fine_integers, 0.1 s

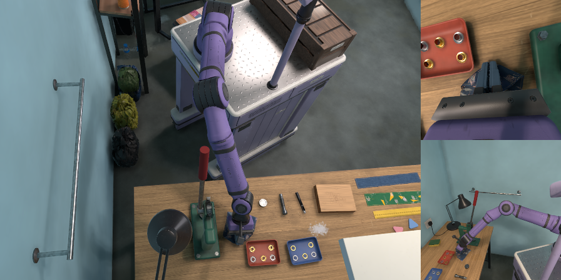R 594 711 823, 28 51 -81, 87 -48 0, 2. Camera 914 768 2144, -31 -33 -89, -84 53 10
59412,71084,82259,-23523,-13856,-7524,206

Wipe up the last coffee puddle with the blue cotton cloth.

57579,70518,82018,-23544,-13862,-7464,518
